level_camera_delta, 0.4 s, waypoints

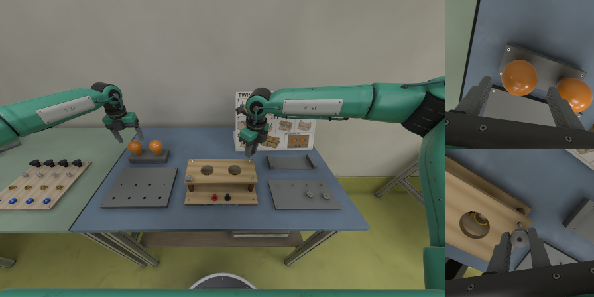R 113 409 428, 0 100 0, 74 0 68, 24. L -417 423 529, 0 100 0, 99 0 17, 79. Base. Head 0 42. Camera 553, 0 67 74, 100 0 0

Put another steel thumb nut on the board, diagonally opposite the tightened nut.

R501527499501493501484 L500500500500500500500 B500500500 E499500
